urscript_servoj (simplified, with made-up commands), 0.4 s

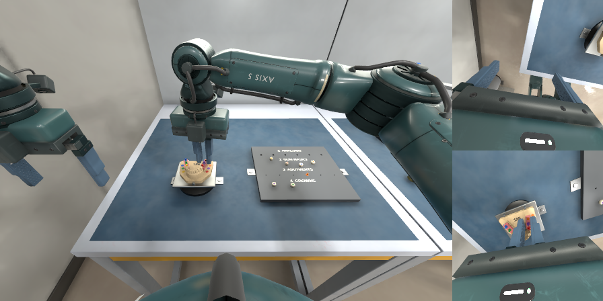R joints 100 6 -85 85 -80 96 -91, 420 53 73, -2 1 -100, -14 -99 -1, 13. L joints -7 125 26 128 -53 81 -134, 311 277 124, 0 0 -100, 0 -100 0, 110. Torso joints 273. Base. Head 0 40. Camera 114 0 351, 77 0 -64, 0 -100 0
right: servoj([1.7427, 0.0962, -1.4833, 1.4846, -1.3881, 1.6827, -1.5950])
right: rq_move(225)
left: servoj([-0.1293, 2.1772, 0.4555, 2.2392, -0.9252, 1.4103, -2.3444])
left: rq_move(0)
set_torso([0.273])
set_base([0.000, 0.000, 0.0000])
set_head([0.0014, 0.6967])

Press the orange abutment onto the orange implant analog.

right: servoj([1.7665, 0.1093, -1.4634, 1.4839, -1.3659, 1.7089, -1.6018])
set_base([0.000, 0.000, -0.0001])
